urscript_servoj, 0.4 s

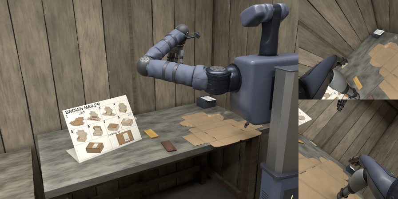R joints -33 19 -14 129 -18 -10 25, 401 -127 929, 69 23 -69, 65 23 73, 96, tips 15 -11 123, 21 104 125, 4 105 125, -12 105 122, -28 104 103. L joints 100 52 -68 109 75 -96 53, 528 227 1260, 0 0 -100, -100 -1 0, 96, tips 15 11 123, 21 -104 125, 4 -105 125, -12 -105 122, -28 -104 103. Torso joints 768. Base. Camera -893 744 1522, 93 -22 -30, -24 -97 -4
servoj([-0.5698, 0.3267, -0.2517, 2.2510, -0.3070, -0.1707, 0.4290]) # right
rq_move(0) # right
set_thumb([0.015, -0.011, 0.123]) # right
set_index([0.021, 0.104, 0.125]) # right
set_middle([0.004, 0.105, 0.125]) # right
set_ring([-0.012, 0.105, 0.122]) # right
set_little([-0.028, 0.104, 0.103]) # right
servoj([1.7475, 0.9138, -1.1785, 1.9096, 1.3095, -1.6808, 0.9304]) # left
rq_move(0) # left
set_thumb([0.015, 0.011, 0.123]) # left
set_index([0.021, -0.104, 0.125]) # left
set_middle([0.004, -0.105, 0.125]) # left
set_ring([-0.012, -0.105, 0.122]) # left
set_little([-0.028, -0.104, 0.103]) # left
set_torso([0.768])
set_base([0.000, 0.000, 0.0000])

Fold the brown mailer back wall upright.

servoj([-0.2330, 0.5056, -0.2858, 2.1927, -0.0422, -0.6416, 0.4929]) # right
rq_move(36) # right
set_thumb([0.015, -0.001, 0.124]) # right
set_index([0.021, 0.096, 0.125]) # right
set_middle([0.004, 0.096, 0.125]) # right
set_ring([-0.012, 0.096, 0.122]) # right
set_little([-0.028, 0.098, 0.106]) # right
servoj([1.5710, 0.9315, -1.2472, 2.0680, 1.1608, -1.6034, 1.1267]) # left
rq_move(38) # left
set_thumb([0.015, 0.002, 0.124]) # left
set_index([0.021, -0.095, 0.126]) # left
set_middle([0.004, -0.095, 0.125]) # left
set_ring([-0.012, -0.092, 0.122]) # left
set_little([-0.027, -0.094, 0.107]) # left
set_base([0.000, 0.000, 0.0007])
